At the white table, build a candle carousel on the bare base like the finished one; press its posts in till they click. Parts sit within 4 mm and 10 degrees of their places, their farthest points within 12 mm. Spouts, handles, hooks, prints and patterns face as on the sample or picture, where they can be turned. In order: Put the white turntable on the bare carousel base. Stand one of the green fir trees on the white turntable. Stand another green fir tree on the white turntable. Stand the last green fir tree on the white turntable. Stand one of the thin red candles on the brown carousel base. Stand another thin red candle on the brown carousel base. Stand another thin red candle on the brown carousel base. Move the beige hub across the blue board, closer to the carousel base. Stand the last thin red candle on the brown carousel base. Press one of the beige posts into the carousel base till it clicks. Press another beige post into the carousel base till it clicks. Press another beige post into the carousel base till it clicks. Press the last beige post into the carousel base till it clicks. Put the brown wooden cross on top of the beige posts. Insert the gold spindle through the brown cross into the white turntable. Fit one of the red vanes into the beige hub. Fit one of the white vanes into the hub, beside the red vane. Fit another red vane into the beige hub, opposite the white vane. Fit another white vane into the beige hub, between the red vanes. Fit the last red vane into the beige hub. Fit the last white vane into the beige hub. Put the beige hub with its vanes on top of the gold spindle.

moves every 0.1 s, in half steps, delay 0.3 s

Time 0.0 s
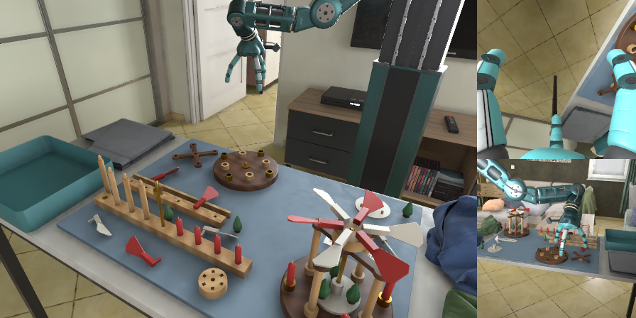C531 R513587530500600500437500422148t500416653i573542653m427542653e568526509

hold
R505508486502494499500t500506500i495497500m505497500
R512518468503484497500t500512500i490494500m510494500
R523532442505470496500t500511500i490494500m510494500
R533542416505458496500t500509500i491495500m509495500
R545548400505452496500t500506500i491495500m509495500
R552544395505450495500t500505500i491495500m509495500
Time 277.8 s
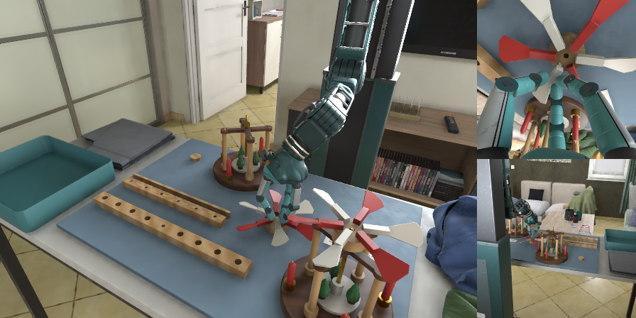C531 R528623386497599484600503499007t500480653i506504654m493504654e575560453

Rt500505500
Rt500505500
Rt500505500
Rt500505500
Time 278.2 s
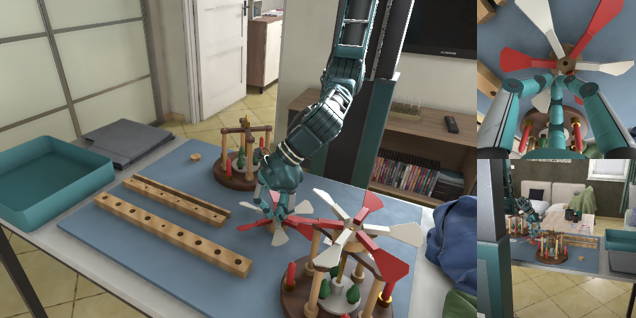C531 R527623388500600500600500499003t500486653i506504654m493504654e572559447

R498502501500506500500t500506499
R498506501501510502500t500503498i494497496m507496496
R498514501501508502500t500504498i493496496m508495496
R501522502
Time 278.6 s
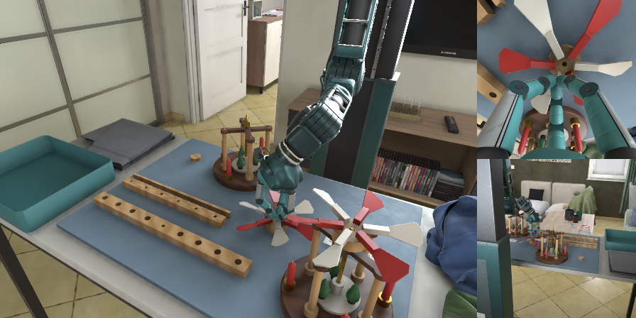C531 R527623388500600500600500499000t500491653i506504654m493504654e572558447

R501528504t500504498m507496496
R502534508501500498500i495497497
R505538509
R505542511m506496497
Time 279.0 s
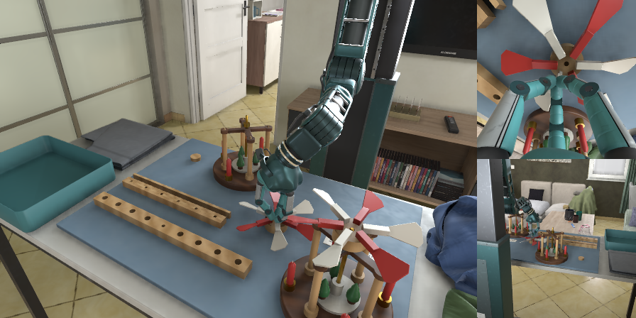C531 R526624387499600499600501494000t500491653i505503653m493504654e571558445

R505542511
Rt500503498i496498498
Rm505497498
Ri497498499
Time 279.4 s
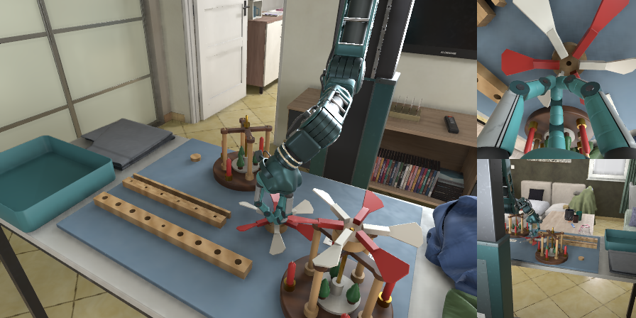C531 R526625386499600498600501494000t500491653i505503651m493504652e571558445

R506538513m504498498
R505532511
R504524507504500499500
R504516505502500499500t500502499i498499500m504498499
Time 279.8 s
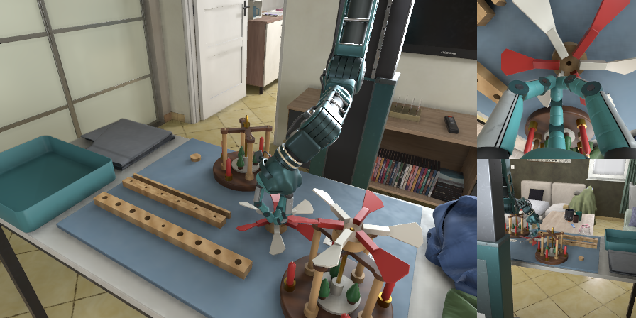C531 R526625386499600498600501494000t500491652i505503651m493504651e571558445

R501508504i498499499
R501502502500500500500m503498499
R500496500i498499499
R500496500
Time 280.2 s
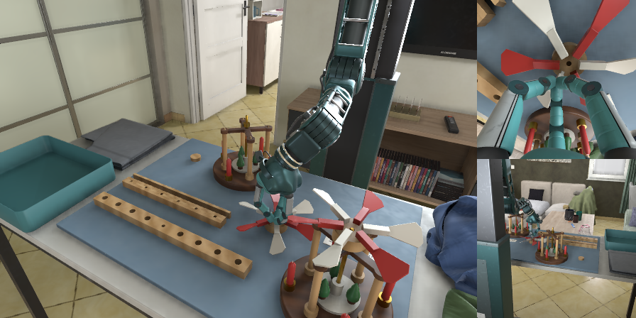C531 R526625386499600498600501494000t500491652i505503651m493504652e571558445

Rt500502500i502501501m499500500
hold
hold
R504502505502500499500t500506496i494497494m507496494
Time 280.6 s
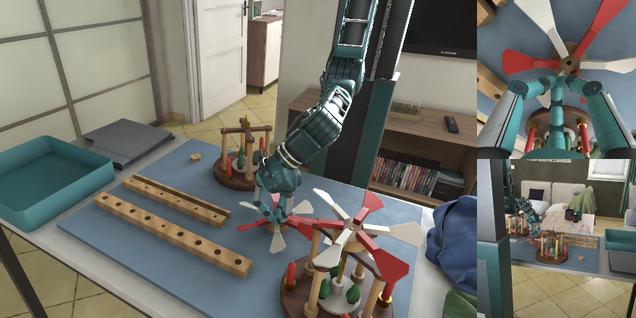C531 R526624386499600498600501494000t500491652i507504652m493504652e571558446

R505506511503500497500t500517488i479488481m521488481
R505512509t500521485i475486477m525485477
R501516504502500499500t500514491i483490487m517490487
R501518502t500507496i492495495m508495495
